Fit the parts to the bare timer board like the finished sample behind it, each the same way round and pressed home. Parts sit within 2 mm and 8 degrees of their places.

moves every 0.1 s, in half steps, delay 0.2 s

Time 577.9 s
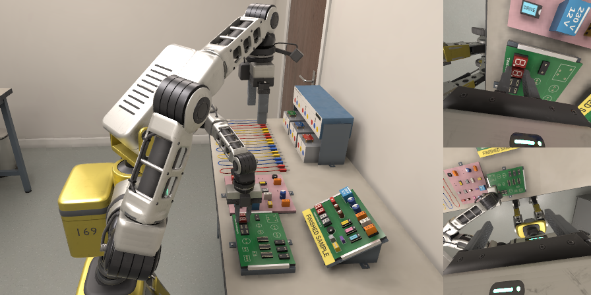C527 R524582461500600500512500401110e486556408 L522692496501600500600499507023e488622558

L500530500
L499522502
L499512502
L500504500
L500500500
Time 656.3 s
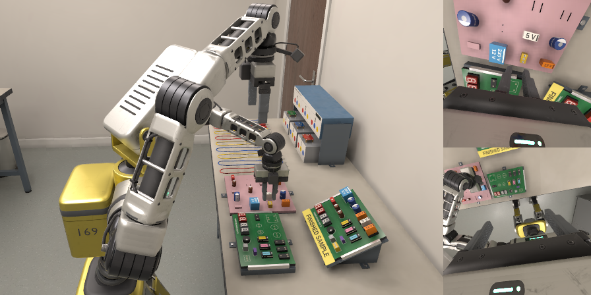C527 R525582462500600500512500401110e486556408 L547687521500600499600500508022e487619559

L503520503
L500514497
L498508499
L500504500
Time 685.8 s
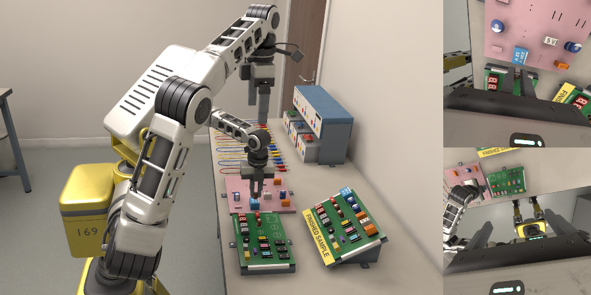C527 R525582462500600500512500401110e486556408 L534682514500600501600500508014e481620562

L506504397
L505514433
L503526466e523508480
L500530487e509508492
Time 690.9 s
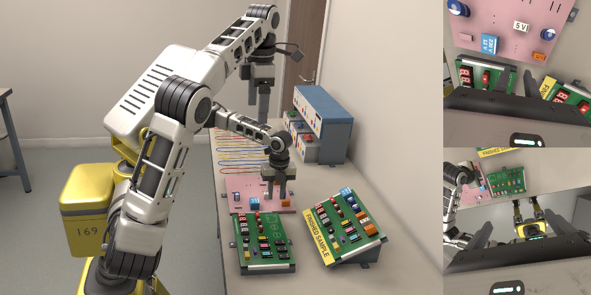C527 R525582462500600500512500401110e486556408 L553683519500600500600500508029e491621556

L527512552500502500503
L515518526
L506520508
L501516498
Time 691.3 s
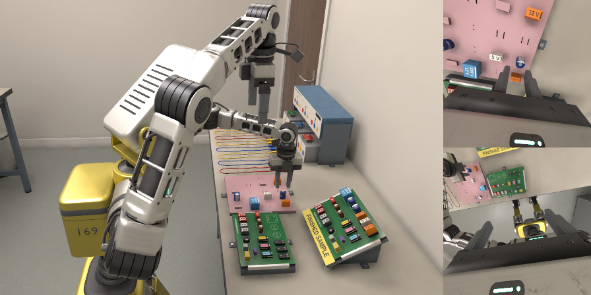C527 R525582462500600500512500401110e486556408 L561685536500600499600500508032e492623556

L501510498
hold
L500502500
hold
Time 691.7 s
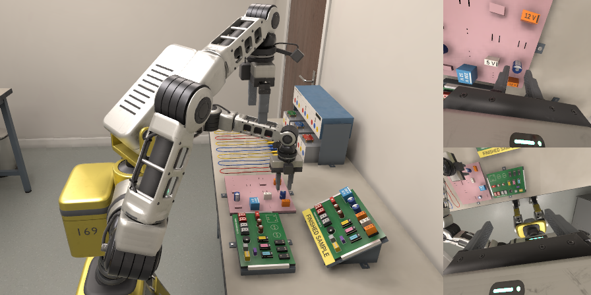C527 R525582462500600500512500401110e486556408 L562688537500600499600500507032e493624555

hold
L500514500
L500526500
L498530499e501504498
L500524500
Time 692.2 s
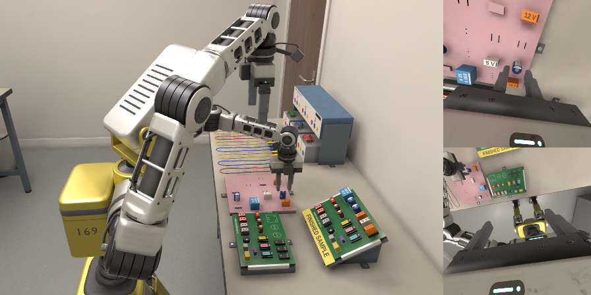C527 R525582462500600500512500401110e486556408 L562689537500600500600500507032e493625555

L500514500
L500506500500498500468
L500502500
hold
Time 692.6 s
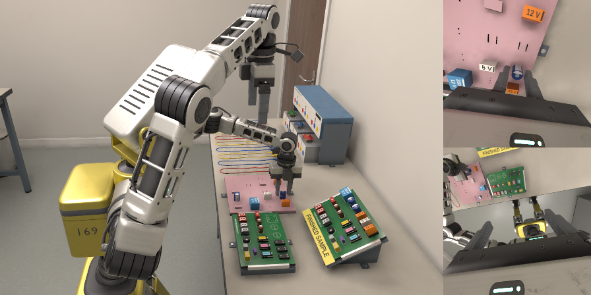C527 R525582462500600500512500401110e486556408 L562694537500600500600500507032e493626555

hold
L500498500
L500486500
L500470500
L498458493
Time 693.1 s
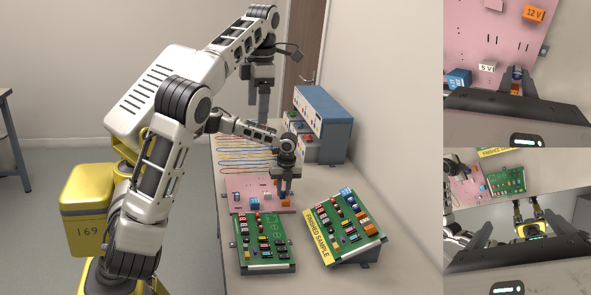C527 R525582462500600500512500401110e486556408 L562694537500600500600500508020e493626555

L494452479
L489464448
L482478419
L477492398e517490486
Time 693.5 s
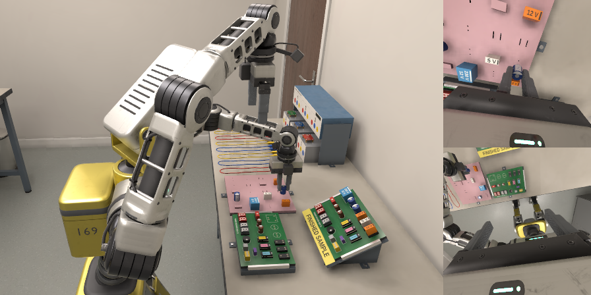C527 R525582462500600500512500401110e486556408 L561686535500600500600500508020e492623555

L473496387e525488480
L473500382500502500500
L471500380
L473500382
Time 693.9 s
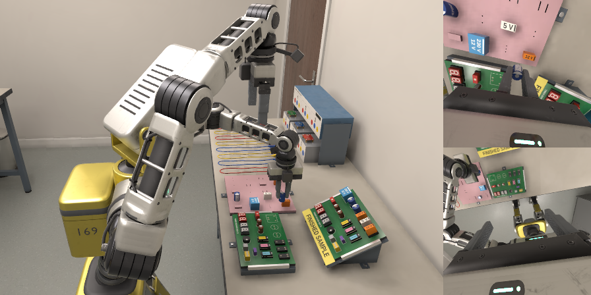C527 R525582462500600500512500401110e486556408 L557683515500600500600500508020e496621553

L474502388
L479508411
L484512436e526502470
L490516465e513500482
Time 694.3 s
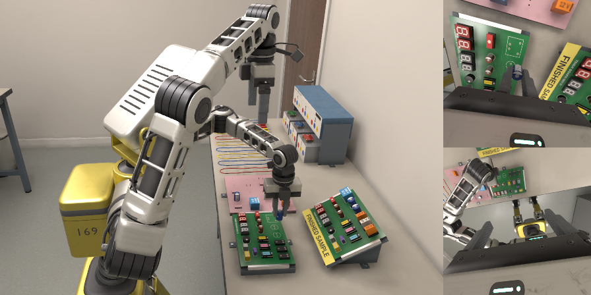C527 R525582462500600500512500401110e486556408 L551684490500600500600500507020e504621544

L498520487
L501516498
L502510501
hold
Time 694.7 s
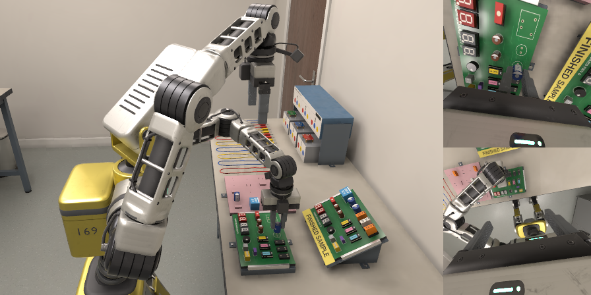C527 R525582461500600500512500401110e486556408 L548687481500600500600500507020e508622540

hold
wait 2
L500500500
hold
hold
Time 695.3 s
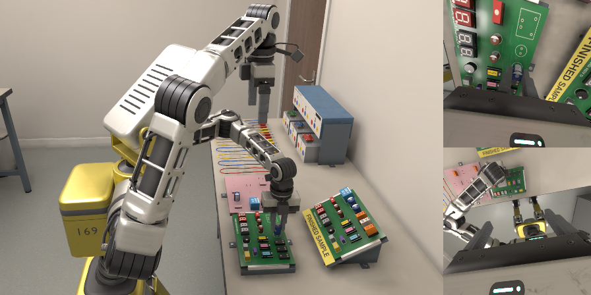C527 R525582462500600500512500401110e486556408 L549688481500600500600500507020e508623540

L500502500
L500504500500498500500
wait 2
L500502500
L500504500
hold
L500506500
L502514501
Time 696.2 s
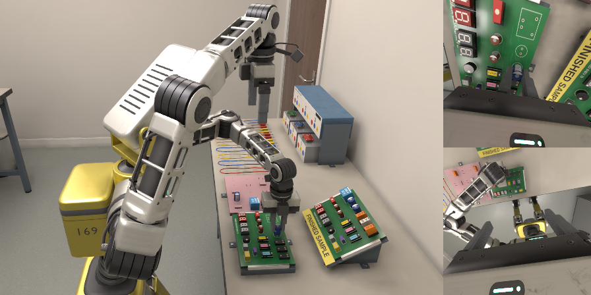C527 R525582462500600500512500401110e486556408 L549689481500600500600500508020e508623540

L502522501
L502528501
L502532501
L502534501
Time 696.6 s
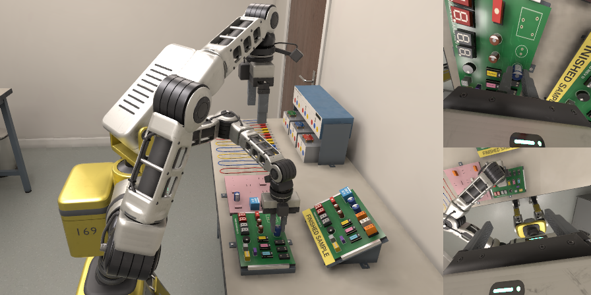C527 R524582461500600500512500401110e486556408 L549690481500600500600500508020e508624540

L502534501
hold
L502530501
L502522501
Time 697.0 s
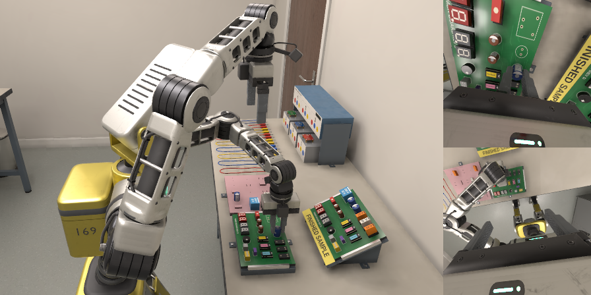C527 R524582461500600500512500401110e486556408 L549691481500600500600500508020e508624539

L500512503
L502506501
L502500501
hold
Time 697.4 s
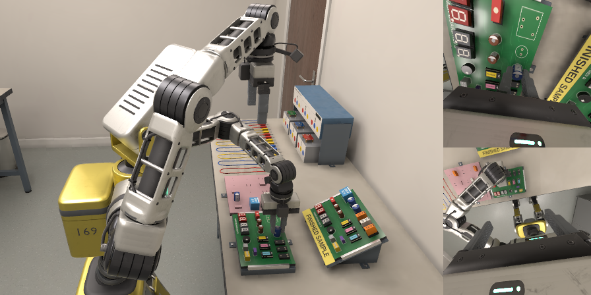C527 R525582461500600500512500401110e486556408 L549691481500600500600500508020e508624540

hold
hold
L502500501500500500510
L502500501500500500507
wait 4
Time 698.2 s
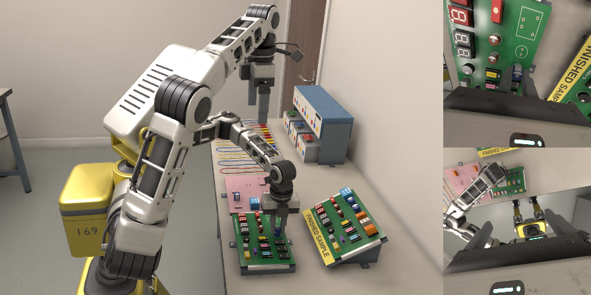C527 R525582462500600500512500401110e486556408 L549691481500600500600500508020e508624540

L498488499
L498470499
L496464507
L489472522
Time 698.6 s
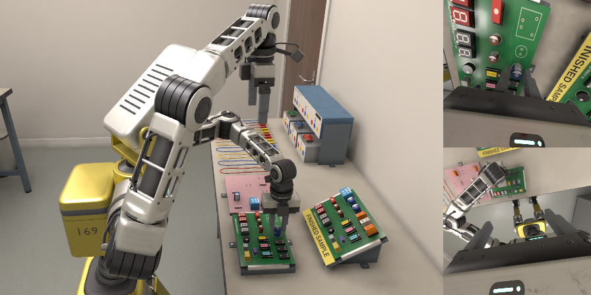C527 R525582462500600500512500401110e486556408 L549689481500600500600500508027e508624540

L474484546
L457492574e444488560
L445498595
L439500605
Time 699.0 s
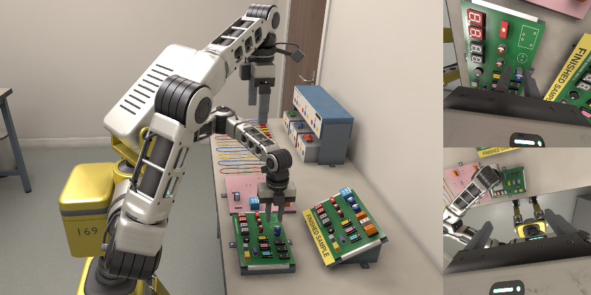C527 R525582461500600500512500401110e486556408 L545683488500600500600500508027e504621545

L437500610502502501503
L437500610
L439502608
L440502604
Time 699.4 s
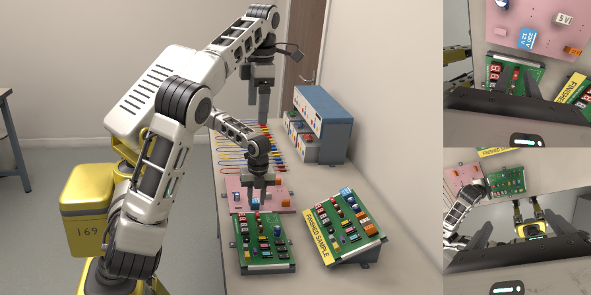C527 R525582462500600500512500401110e486556408 L532683511500600500600500507030e484621560

L450502586
L465506562
L480514536
L493522515
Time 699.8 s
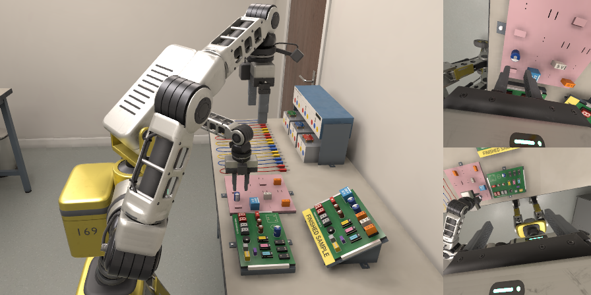C527 R525582462500600500512500401110e486556408 L520684531500600500600500507030e461622569

L499522504
L500514500
L501508498
hold
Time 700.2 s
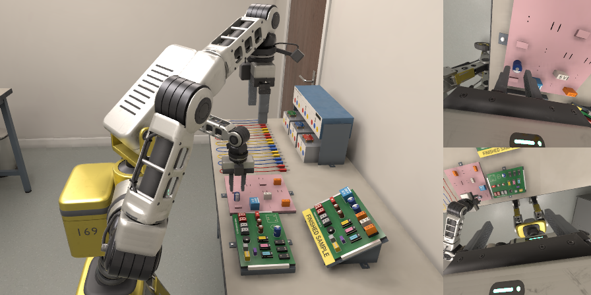C527 R525582462500600500512500401110e486556408 L518688534500600500600500507030e456623569

hold
hold
L499514502
L499526502
L500530500
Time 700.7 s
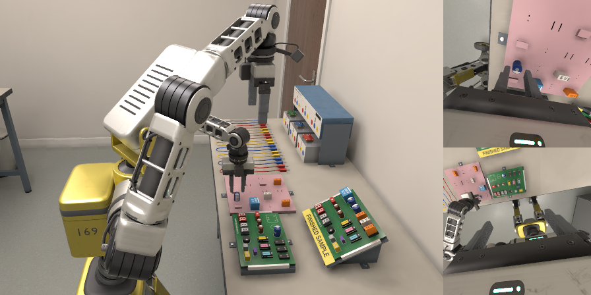C527 R525582462500600500512500401110e486556408 L519688534500600500600500507030e457623569

L500524500
L500514500
L500506500500500500470
hold
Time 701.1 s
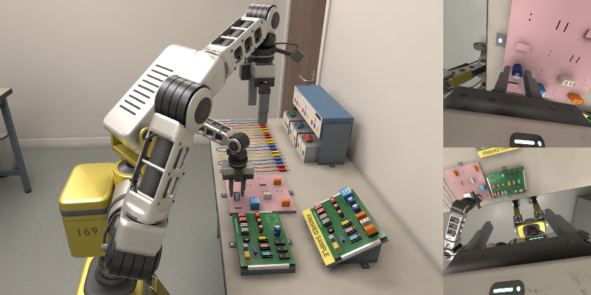C527 R525582462500600500512500401110e486556408 L518694534500600500600500507030e457624569

hold
hold
L500498500
L500486500500498500500
L503470497500494500500
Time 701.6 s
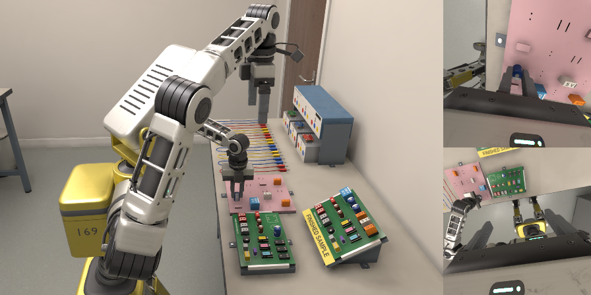C527 R525582462500600500512500401110e486556408 L518694534500600500600500507020e457625569

L508456488498476499500
L514452478500454500500e523486498
L523460467500434500500e536486494
L530472459500420500500e548488491
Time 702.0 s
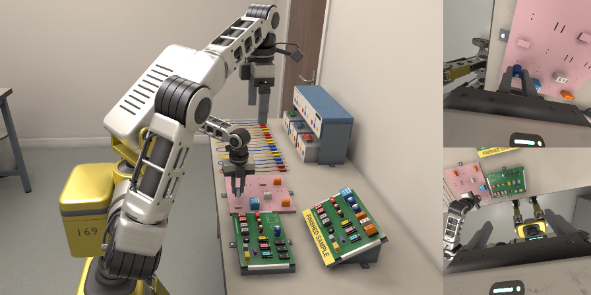C527 R525582462500600500512500401110e486556408 L519687532500600500598500520020e457624569

Re500506503 L529484457500412500500e552492489
L529488457500408500500e550494488
L529494457498408499500e551498483
L529496457498410499500e550496482
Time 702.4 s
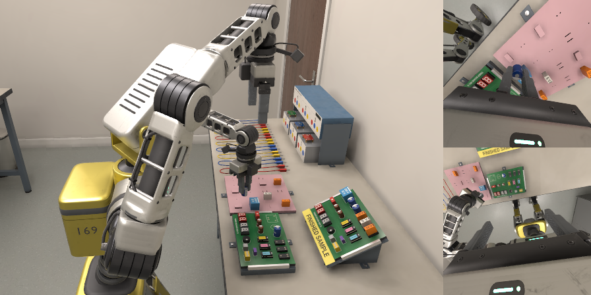C527 R525582462500600500512500401110e486555407 L525682524500600501570499571020e467621567

L529500457498410499500e548496481
L531500458500408500500e551494478
L529500457500408500500
L529500457498408499500
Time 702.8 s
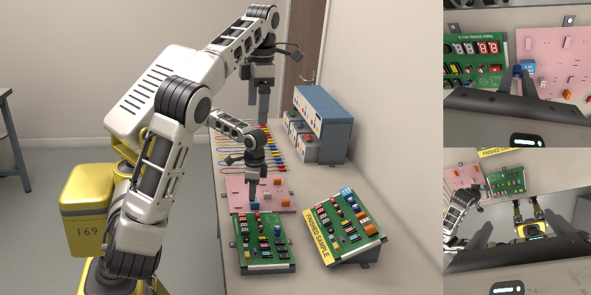C527 R525582462500600500512500401110e486556408 L532681514500600500510500599020e478620564

L529500457498408499500
L529500457498408499500
L529500457500410500500
L529500457500410500500e544496467
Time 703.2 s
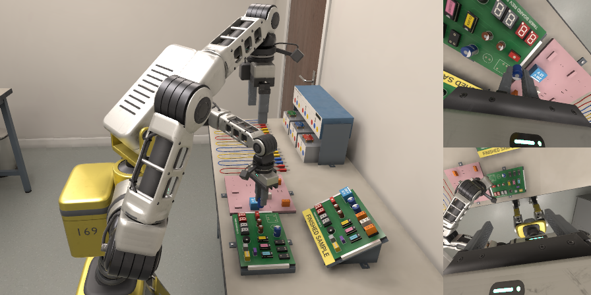C527 R525582462500600500512500401110e486556408 L538681505500600500445500584020e488620558

L529504457498408499500e540492466
Re502504501 L528508458498412499500
L526514464498424499500
L522518471500440500500
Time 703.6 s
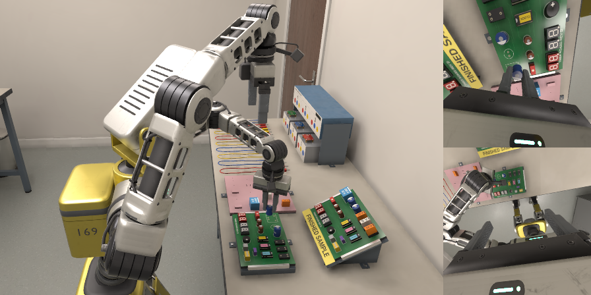C527 R525582461500600500512500401110e486556408 L544682496500600500405500532020e497619551

L512526484500462500500
L507524492500482500500
L501518498498494499500
L498510499500498500500
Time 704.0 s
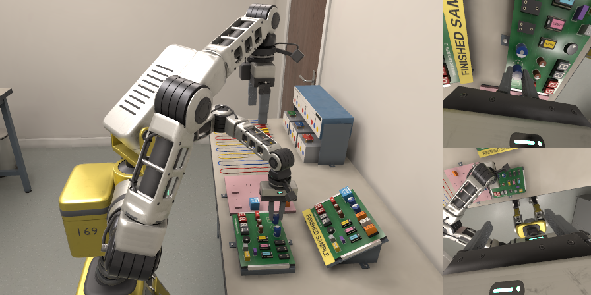C527 R525582462500600500512500401110e486556408 L548686491500600500400500494020e503621546

L500504500
L500502500500500500500
hold
hold
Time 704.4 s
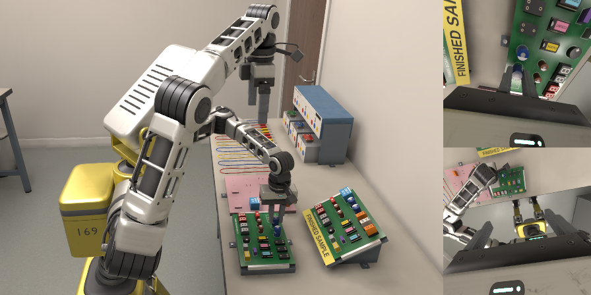C527 R525582462500600500512500401110e486556408 L548688490500600500400500492020e503622545

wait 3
L500502500
L498502499
L497504500
hold
